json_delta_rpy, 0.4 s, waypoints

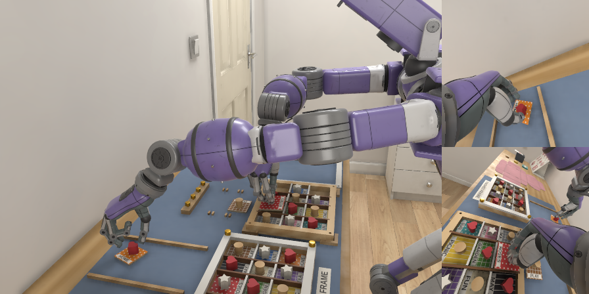R 440 208 61, -12 -8 -99, 32 94 -11, 7, tips 15 34 125, 24 55 126, 6 56 125, -10 42 56. L 702 442 50, 0 -1 -100, -95 -33 0, 32, tips 15 -24 124, 24 -70 125, 7 -71 125, -10 -41 66. Base. Camera 289 1052 531, 29 -89 -37, -96 -29 -5

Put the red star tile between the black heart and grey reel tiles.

{"right": {"position": {"x": 2.7, "y": 2.9, "z": -6.0}, "rotation": {"roll": 1.5, "pitch": -1.0, "yaw": -0.5}, "grip": 0.00, "thumb": {"thumb_x": 2.8, "thumb_y": 16.0, "thumb_z": -5.0}, "index": {"index_x": -2.3, "index_y": -8.9, "index_z": -3.1}, "middle": {"middle_x": -0.1, "middle_y": -6.4, "middle_z": -3.0}, "ring": {"ring_x": 0.0, "ring_y": 0.1, "ring_z": 0.0}}, "left": {"position": {"x": -0.2, "y": -0.3, "z": -10.6}, "thumb": {"thumb_x": 0.2, "thumb_y": 0.2, "thumb_z": 0.0}, "index": {"index_x": 0.0, "index_y": 0.4, "index_z": 0.0}, "middle": {"middle_x": 0.0, "middle_y": -0.2, "middle_z": 0.0}, "ring": {"ring_x": 0.0, "ring_y": 0.1, "ring_z": -0.8}}, "base": {"forward": 0.0, "left": -0.2, "turn_left": 0.0}}
